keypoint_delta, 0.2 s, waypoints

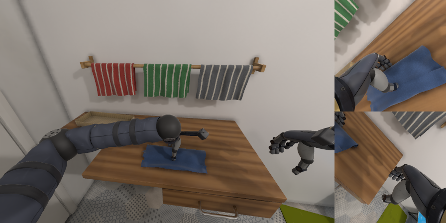R 374 321 277, 0 100 0, -9 0 100, 60, tips 15 9 124, 21 84 125, 4 84 126, -12 85 121, -28 87 109. L 32 399 389, 0 100 0, -14 0 -99, 57, tips 15 -10 124, 21 -83 125, 4 -82 125, -13 -84 121, -27 -86 110. Base. Head 5 28. Camera 1222, 0 47 88, 100 0 0

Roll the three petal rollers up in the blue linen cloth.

R500499500499501505500501496t500500500i500500500m500500500r500500500l500499500 L500504500501500505500500496t500500500i500500500m500500500r500500500l500500500
